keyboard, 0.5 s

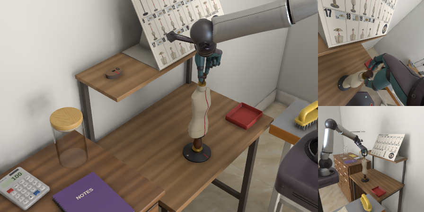R 144 713 1133, 1 100 0, 29 0 96, 35, tips 15 21 124, 24 71 125, 6 71 125, -10 40 62, -22 39 56. Base. Camera 1070, 0 60 80, 100 0 0

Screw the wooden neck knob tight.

> s2 q43 x1 ring 0 0 1 little 0 1 2
